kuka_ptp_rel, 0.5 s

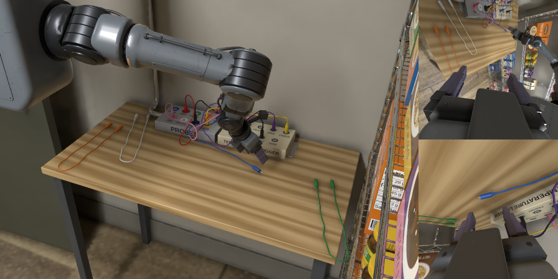R joints 45 79 -86 102 -27 -39 -50, 430 -522 71, 43 -29 -85, 56 83 0, 63. L joints 37 64 -23 136 -74 18 138, 350 144 372, 3 -73 -68, -32 -65 69, 94. Torso joints 567. Base. Camera -647 -811 844, 77 33 -54, 39 -92 0

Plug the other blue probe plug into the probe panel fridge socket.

R: PTP_REL {A1 0.78, A2 -15.01, A3 7.01, A4 -9.18, A5 -34.80, A6 -18.85, A7 49.69}
L: PTP_REL {A1 -0.11, A2 -0.06, A3 -0.02, A4 0.16, A5 0.10, A6 -0.12, A7 0.15}
